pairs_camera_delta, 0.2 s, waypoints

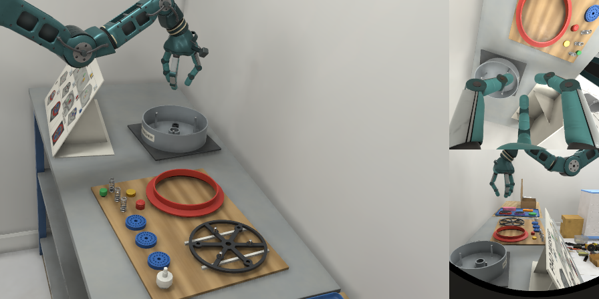R -139 -203 1638, -13 86 49, -94 5 -33, 44, tips 0 -30 152, 26 15 152, -27 15 152. Base. Camera 945, 13 -86 -49

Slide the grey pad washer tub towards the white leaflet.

position x=+1 y=+1 z=-1 rotation rx=+0.1 ry=+0.0 rz=+0.0 grip=+1 thumb thumb_x=+0 thumb_y=+0 thumb_z=+0 index index_x=+0 index_y=+0 index_z=+0 middle middle_x=+0 middle_y=+0 middle_z=+0 | base forward=+0 left=+0 turn_left=+3.8
